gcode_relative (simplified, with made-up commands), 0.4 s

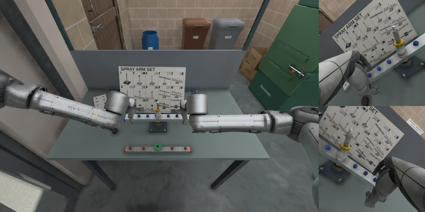R 593 -131 118, -1 0 -100, 100 -1 -1, 36, tips 13 15 126, 16 87 128, 7 47 80, -11 43 71. L 598 133 127, -1 0 -100, -100 1 1, 35, tips 13 -15 134, 16 -86 136, 6 -47 80, -11 -44 71. Base. Head -1 45. Camera 138 -1 663, 71 -1 -71, -1 -100 0

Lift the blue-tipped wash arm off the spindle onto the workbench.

T1 G91 G1 X32.3 Y0.2 Z-3.9 A0.0 B0.0 C0.0 S35.4
T2 G91 G1 X32.1 Y-1.0 Z-0.7 A0.0 B0.0 C0.0 S35.1
